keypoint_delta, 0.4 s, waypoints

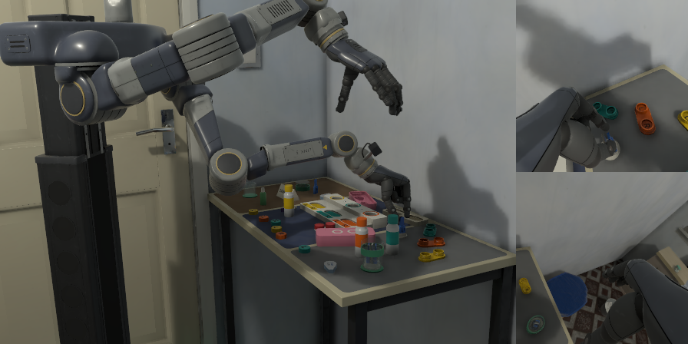R 213 128 1067, 6 100 6, 84 -2 -54, 96, tips 15 -12 123, 21 106 124, 4 106 125, -13 107 122, -28 104 102. L 355 433 1319, 20 93 -31, -92 7 -38, 9, tips 16 -26 124, 17 -57 127, 6 -44 65, -10 -42 58, -22 -41 52. Base. Camera 495, -1 23 97, 100 4 0

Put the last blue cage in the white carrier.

R501500500500500500500500500 L491447522484508508512504524t499507500i498482498m500501509r500501504l500502504 B501500500
